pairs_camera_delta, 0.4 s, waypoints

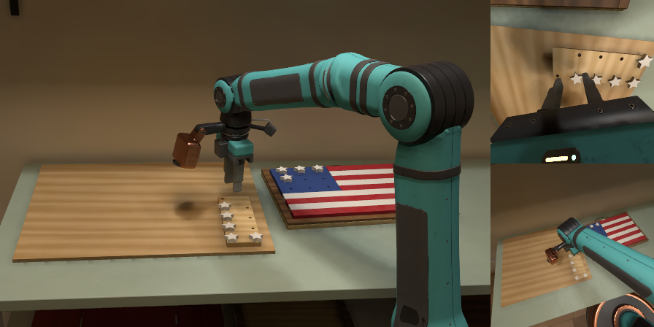R -29 45 1630, -4 90 43, 43 41 -81, 38. Camera 823, 5 -90 -43

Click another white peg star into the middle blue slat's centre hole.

position x=-14 y=+40 z=+5 rotation rx=-0.2 ry=-0.2 rz=+0.3
